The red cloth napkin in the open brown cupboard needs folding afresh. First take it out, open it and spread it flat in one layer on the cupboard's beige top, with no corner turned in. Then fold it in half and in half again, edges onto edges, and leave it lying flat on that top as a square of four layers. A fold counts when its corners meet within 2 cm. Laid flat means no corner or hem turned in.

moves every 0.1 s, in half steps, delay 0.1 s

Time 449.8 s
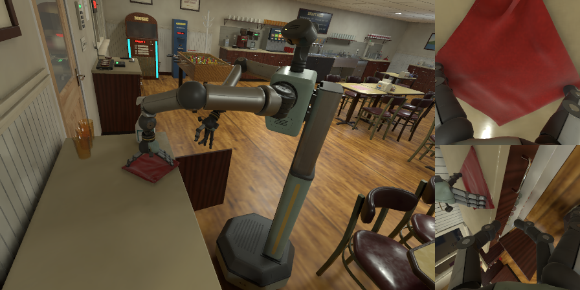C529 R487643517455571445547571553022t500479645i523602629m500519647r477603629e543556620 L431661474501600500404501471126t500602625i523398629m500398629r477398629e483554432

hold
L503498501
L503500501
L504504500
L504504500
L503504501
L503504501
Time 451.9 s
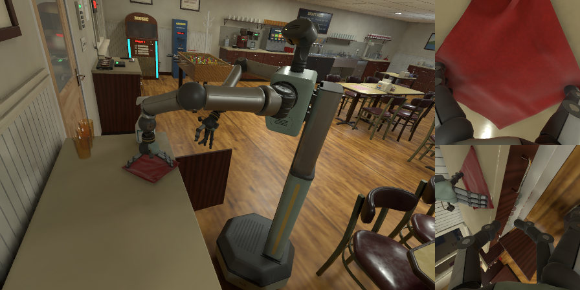C529 R487643517455571445547571553022t500479645i523602629m500519647r477603629e543556620 L431662474501600500404501471126t500603624i523400630m500398629r477398629e483555433

L482504488t500499501i500495496
L482504488
L488502492i500495496
L496502495
Li500500499
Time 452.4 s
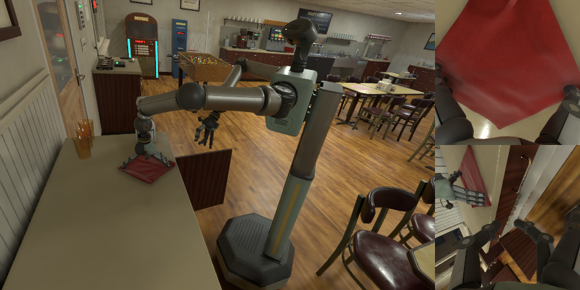C529 R487643517455571445547571553022t500479645i523602629m500519647r477603629e543556620 L427662472500600501404501471126t500603625i523396627m500397628r477398629e482555434

Li500502502
hold
hold
L496502495i500501501
L484502489i500502501
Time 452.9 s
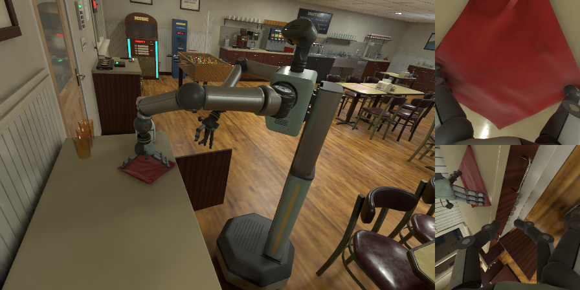C529 R487643517455571445547571553022t500479645i523602629m500519647r477603629e543556620 L427662472500600501404501471126t500603625i523396628m500397628r477398629e482556434

L476504486
L473504484
L475504483
L476504485
L484504488
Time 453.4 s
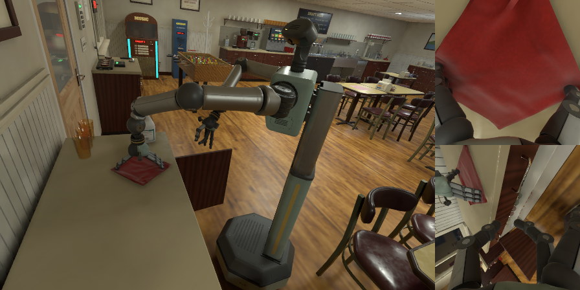C529 R487643517455571445547571553022t500479645i523602629m500519647r477603629e543556620 L420662468501600501404501471126t500603625i523398629m500397628r477398629e481557438

L493504494
hold
Lt500498502
L503498501
L504488498
L504476494e500498491
